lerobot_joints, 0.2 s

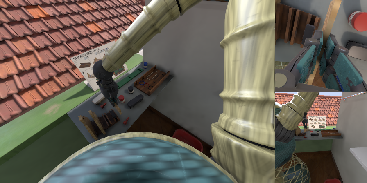R joints 136 6 57 124 -55 -47 54, 462 133 135, -2 2 -100, 60 -80 -2, 7. Torso joints 642. Base. Camera 128 -4 607, 66 -3 -75, -5 -100 0
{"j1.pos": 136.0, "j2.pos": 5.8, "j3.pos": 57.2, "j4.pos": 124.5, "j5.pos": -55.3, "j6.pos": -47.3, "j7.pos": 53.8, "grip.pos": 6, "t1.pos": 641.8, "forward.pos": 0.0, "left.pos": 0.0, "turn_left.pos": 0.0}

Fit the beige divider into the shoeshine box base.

{"j1.pos": 134.9, "j2.pos": 10.3, "j3.pos": 54.9, "j4.pos": 123.5, "j5.pos": -56.9, "j6.pos": -50.0, "j7.pos": 47.8, "grip.pos": 0, "t1.pos": 642.5, "forward.pos": 0.1, "left.pos": 0.0, "turn_left.pos": 0.0}
